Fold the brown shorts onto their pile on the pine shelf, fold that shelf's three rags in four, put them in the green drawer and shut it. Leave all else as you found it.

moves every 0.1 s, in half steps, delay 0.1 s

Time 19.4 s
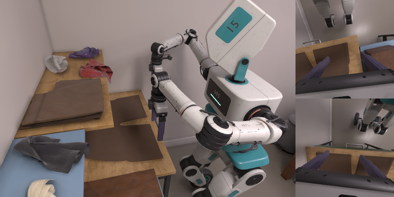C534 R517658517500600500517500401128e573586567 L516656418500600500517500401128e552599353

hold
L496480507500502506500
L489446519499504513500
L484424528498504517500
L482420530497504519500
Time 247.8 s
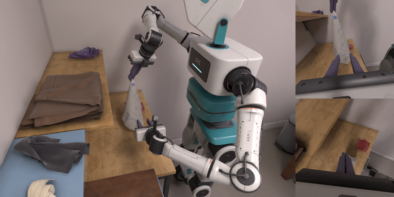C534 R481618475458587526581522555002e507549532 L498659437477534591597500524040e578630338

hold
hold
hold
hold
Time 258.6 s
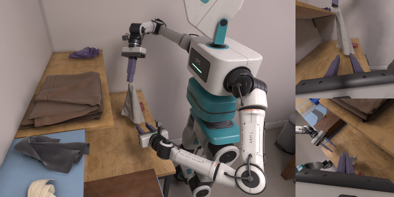C534 R480620468490587451421523556002e516574569 L497667437464532588592500538040e585633338

R500506497500480500500 L500504500500498500500
R500506497500482500500 L500504500
R500508497500484500500 L500504500500498500500
R500508497500486500500 L498502499502498501500
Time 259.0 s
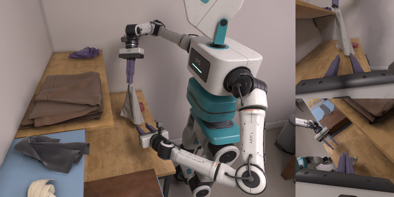C534 R480622468497587450413523544002e514575567 L497668437463532587592500540040e585634338

L500502500
L500500500500498500500
R500500500500498500500
hold
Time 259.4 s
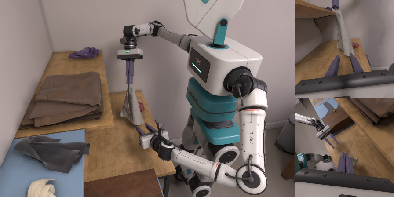C534 R480622467500587450411523540002e514576567 L497668437461531587591500541040e586634339

R500500500500500500500
hold
hold
hold
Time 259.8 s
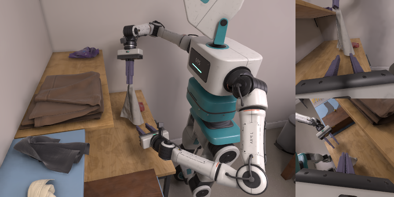C534 R480622467500587450411523539002e514576567 L497668437461531587591500541040e586634338

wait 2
L486500517498494499497
L471498533497488497500
L464496538494486498500
L466496536494484498500
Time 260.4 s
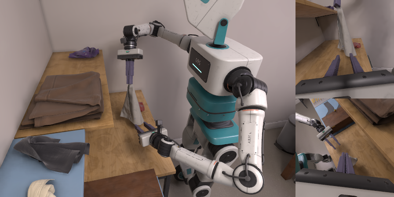C534 R480622467500587450411523539002e514576567 L493668441457533584589499546040e579633339

L469498536496484499500
L470498535497486497496
L470500535497488497500e477530533
Re502492501 L468502533497488497500e485540542
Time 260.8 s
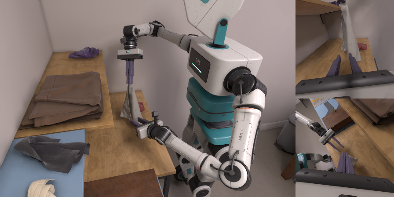C534 R480622467500587450411523539002e514576567 L486667450449536578583500555033e571635344

L468508533e483538544
L471516533e477528541
L473522535e477522538
L475522534e477518536
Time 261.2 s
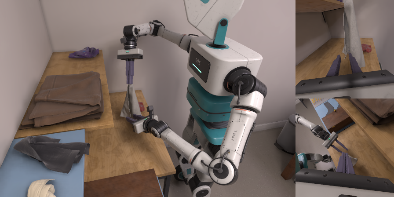C534 R480622467500587450411523539002e514575567 L479670457446538575581500559033e567641353

L486514519
L496504505
hold
L500500500
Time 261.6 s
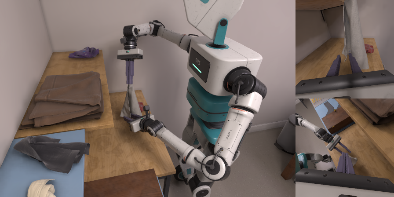C534 R480622467500587450411523539002e514575567 L477672461446538575581500559033e565643356

hold
hold
hold
hold
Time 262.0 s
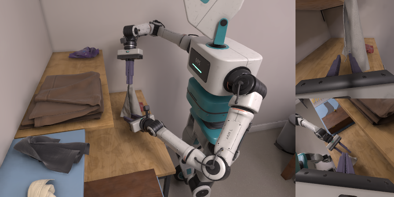C534 R480622467500587450411523539002e514575567 L477672461446538575581500559033e565643356

hold
hold
hold
L500500500500500500488
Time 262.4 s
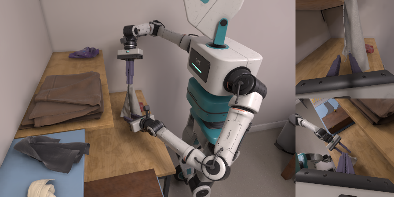C534 R480622467500587450411523539002e514575567 L477672461446538575581500559033e565643356

hold
hold
hold
hold
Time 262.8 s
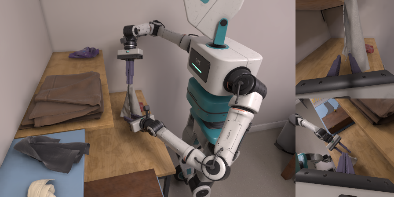C534 R480622467500587450411523539002e514575567 L477672461446538575581500559021e565643356

hold
L503500500500500500489
hold
hold
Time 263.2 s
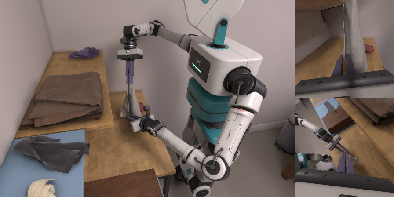C534 R480622467500587450411523539002e514575567 L477672461446538575581500559010e565643356

hold
L500500500500500500495
L502500501500500500495
hold
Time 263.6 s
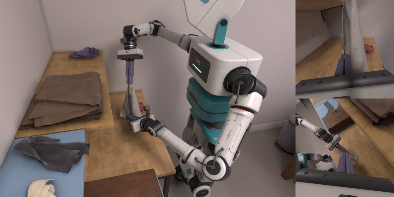C534 R480622467500587450411523539002e514575567 L477672461446538575581500559002e565643356

hold
hold
L500500500
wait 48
R499498504500516500500 L505490485493502499500
R498498509500532500500 L511480472486504498500
R496498510500536500500 L512476468484504497500
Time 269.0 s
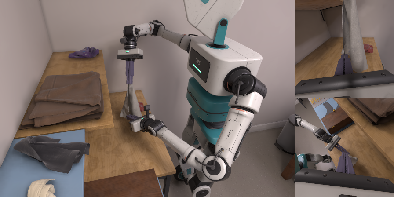C534 R480622468496587451414523547002e516574569 L478671459447541574582502558002e565641353

R495498512500536500500 L511478469484504497500
R495500512500538500500 L509478471484504497500
R497498513500538500500 L511478472485504495500
R498498511500536500500 L511476475484504497500
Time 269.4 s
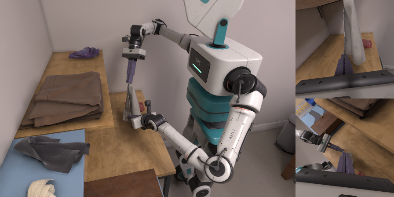C534 R479622470484587453429523566002e518573571 L480666453449549571583506555002e564637349

R498500511500536500500 L511476478486506498500
R498500511500538500500 L511478478484506497500
R498500511500538500500e501482496 L511478478484504497500
R498500511500536500500 L511474481484504497500
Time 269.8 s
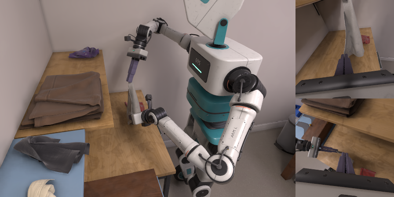C534 R479622473470587460453523585002e519570572 L483660447453560565585511551002e561629345

R501502511501536498500 L511474478484504497500
R502502513501538498500 L510474479484504497500
R501502511500538500500 L510474482485504495500
R502502513500536500500 L512474484487506497500
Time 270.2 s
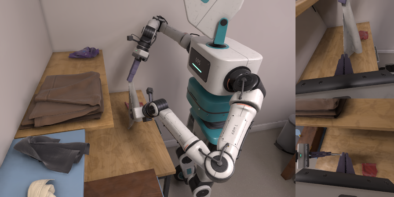C534 R479622476460587471479522595002e518567569 L485655442457568559587515547002e557623343

R502504513500536500500 L512474484486506498500
R502504513500538500500 L512474484484504497500
R501504511500538500500e487478473 L510474485484504497500
R502504510500538500500e487474470 L510474488484504497500
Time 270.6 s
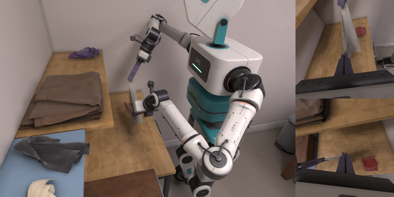C534 R479623478453587483506523597002e515564564 L488649439460575553589518542002e554617342

R502504510500536500500 L510476488484504497500
R504506511501536498500 L509476489484504497500
R502506510501538498500 L509476489484506497500
R501506508500538500500 L509476489484506497500
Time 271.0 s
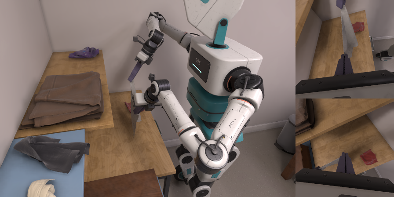C534 R480624481451587497533522592002e511560557 L490643436463582544591521537002e548611344

R502506510500538500500 L509476489485504495500
R504508511500536500500 L508476491484504497500
R503508508500536500500 L508478491484504497500
R503510508500538500500 L508478491484504497500
